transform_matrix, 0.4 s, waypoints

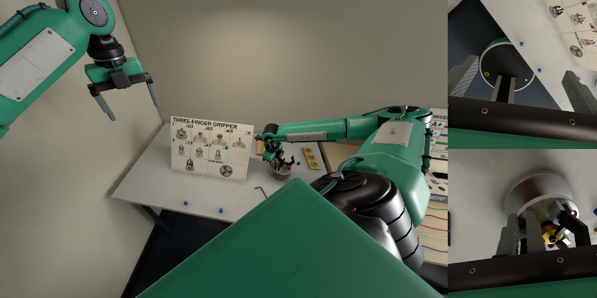R 363 -531 76, -22 -18 -96, 24 -96 12, 10. L 579 -50 469, 0 0 -100, 0 -100 0, 110. Base. Camera 121 -48 706, 56 -39 -73, -57 -82 0
right matrix: 0.946 0.239 -0.220 0.363 0.202 -0.963 -0.177 -0.531 -0.254 0.123 -0.959 0.076; gripper: 0.010
left matrix: 1.000 0.000 -0.002 0.579 0.000 -1.000 0.003 -0.050 -0.002 -0.003 -1.000 0.469; gripper: 0.110
base: 0.000 0.000 0.000

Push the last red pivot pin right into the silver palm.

right matrix: 0.946 0.239 -0.220 0.355 0.202 -0.963 -0.177 -0.533 -0.254 0.123 -0.959 0.076; gripper: 0.000
left matrix: 1.000 0.000 -0.001 0.579 0.000 -1.000 0.002 -0.050 -0.001 -0.002 -1.000 0.469
